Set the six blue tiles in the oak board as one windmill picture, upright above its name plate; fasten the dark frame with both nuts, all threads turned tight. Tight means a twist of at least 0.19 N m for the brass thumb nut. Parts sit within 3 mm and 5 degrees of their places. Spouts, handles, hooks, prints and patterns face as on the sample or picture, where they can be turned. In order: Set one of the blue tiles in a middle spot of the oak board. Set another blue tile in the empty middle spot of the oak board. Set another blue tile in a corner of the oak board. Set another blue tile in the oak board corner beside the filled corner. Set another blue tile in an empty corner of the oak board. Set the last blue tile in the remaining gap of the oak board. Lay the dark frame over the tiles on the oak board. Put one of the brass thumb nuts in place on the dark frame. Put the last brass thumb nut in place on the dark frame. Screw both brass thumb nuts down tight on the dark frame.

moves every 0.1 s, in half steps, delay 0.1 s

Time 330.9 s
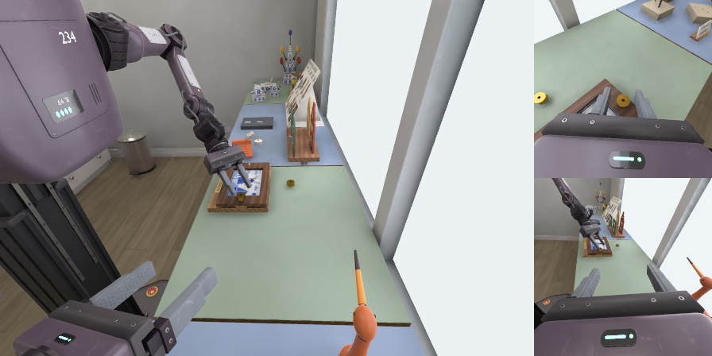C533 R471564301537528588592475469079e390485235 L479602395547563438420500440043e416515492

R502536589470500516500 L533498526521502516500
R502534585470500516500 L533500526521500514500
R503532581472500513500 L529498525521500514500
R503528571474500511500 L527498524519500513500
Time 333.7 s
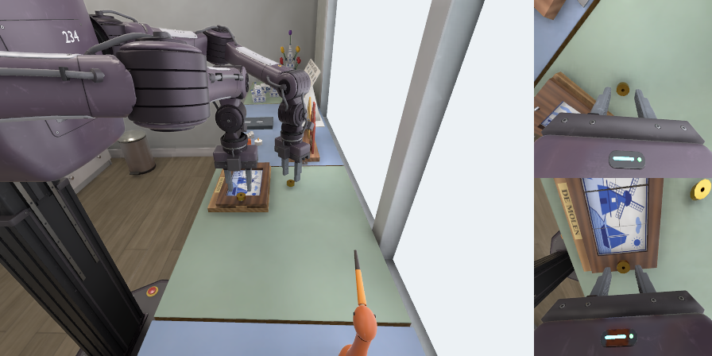C533 R477603397500600500600500494043e469515326 L516612425500600500565500424043e461516465

R495496497
R497498496
hold
hold
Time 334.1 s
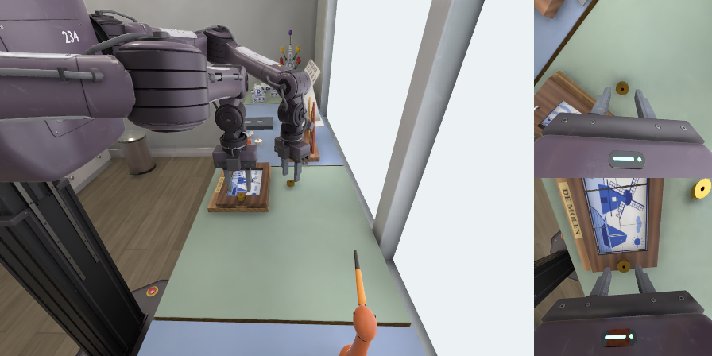C533 R477603396500600500600500494043e469515326 L516612424500600500565500424043e461516465

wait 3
R498512498e499498506 L496510499
R498526498e498490511 L496522499
R500530498e496486513 L496528501
R499526496500500500477e496490511 L498524498500500500477
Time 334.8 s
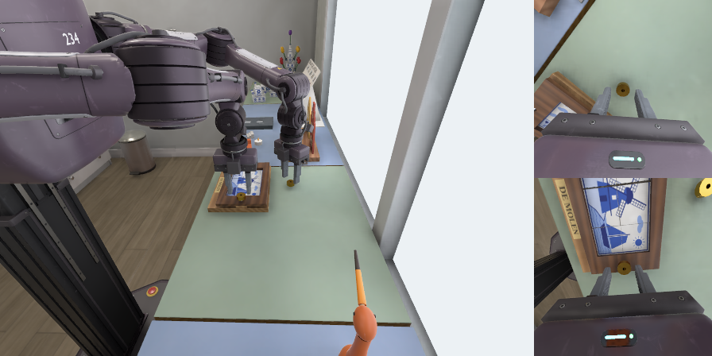C533 R477606396500600500600500494043e469514327 L516615424500600500565500424043e461518465

R497516496 L496516499
R498506498 L498506498
hold
hold
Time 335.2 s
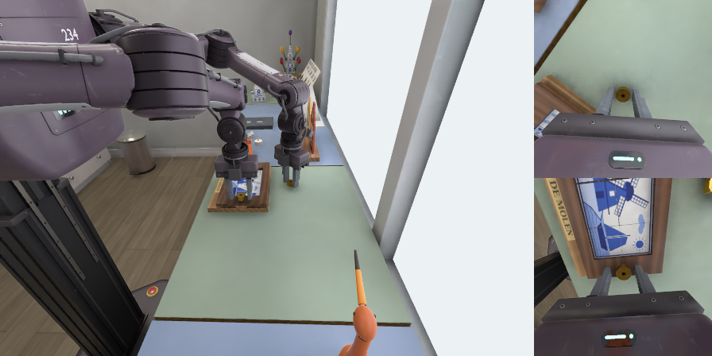C533 R477610396500600500600500494038e468513329 L516619424499600500565500424026e462519464

hold
L498498498500500500492
hold
R496498499500500500490
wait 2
L498490498
L496478499
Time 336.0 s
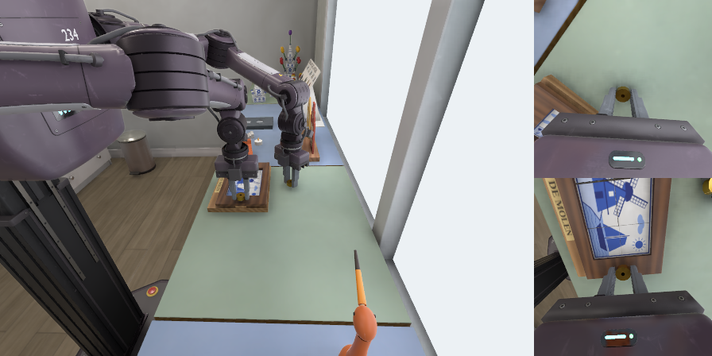C533 R477610396500600500600500494027e468513329 L516619424499600500565500424026e462519464

L493462503500496498500
L485450509500488498500
L465450521500476500500
L447460532500464502500
